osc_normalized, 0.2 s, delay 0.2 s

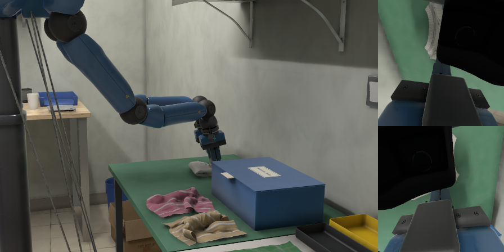R 649 -46 854, 23 2 -97, 96 -15 22, 7. L 668 61 854, 22 -9 -97, -96 15 -23, 3. Base. Camera -39 -1748 1334, 31 93 -18, 95 -32 0

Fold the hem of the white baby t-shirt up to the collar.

[-0.022, 0.001, 0.091, 0.005, -0.006, 0.000, 0.83, -0.026, 0.003, 0.091, -0.001, -0.010, 0.000, 0.99, 0.000, 0.000, 0.000]
